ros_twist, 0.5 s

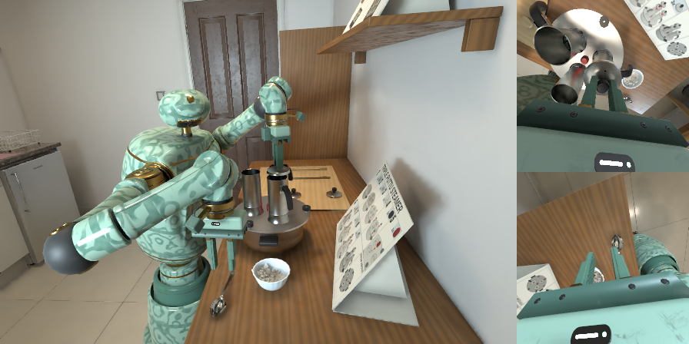R 398 -404 998, 0 -8 -100, -100 -10 0, 30. L 460 -65 1124, 0 0 -100, 47 -88 0, 20. Base. Camera 629 -876 1388, -26 91 -33, 96 26 -6

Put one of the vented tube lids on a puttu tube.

right_twist: {linear: {x: 0.000, y: 0.000, z: 0.000}, angular: {x: 0.00, y: 0.00, z: 0.00}}
right_gripper: {position: 0.030}
left_twist: {linear: {x: -0.006, y: -0.005, z: -0.040}, angular: {x: 0.00, y: 0.00, z: 0.00}}
left_gripper: {position: 0.000}
cmd_vel: {linear: {x: 0.000, y: 0.000}, angular: {z: 0.000}}
